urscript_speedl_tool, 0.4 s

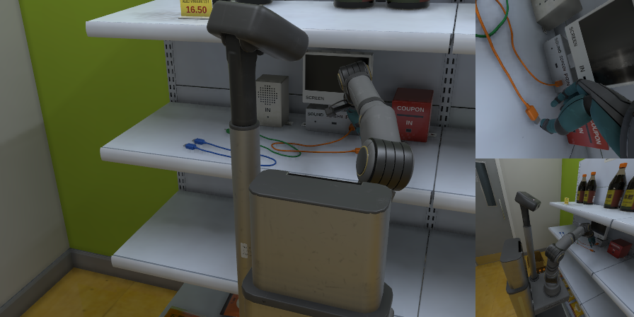R 296 535 1291, 32 95 1, -3 0 100, 17, tips 12 19 104, 13 60 106, 5 37 62. Base. Camera 593, -2 42 91, 100 4 0

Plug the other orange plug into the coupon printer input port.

speedl(in_tool([0.000, 0.000, 0.000, 0.00, 0.01, 0.02]), a=5)
rq_move(202)
set_thumb([0.000, 0.000, 0.000])
set_index([0.000, 0.000, 0.000])
set_middle([0.000, 0.000, 0.000])
set_base([0.000, 0.000, 0.000])
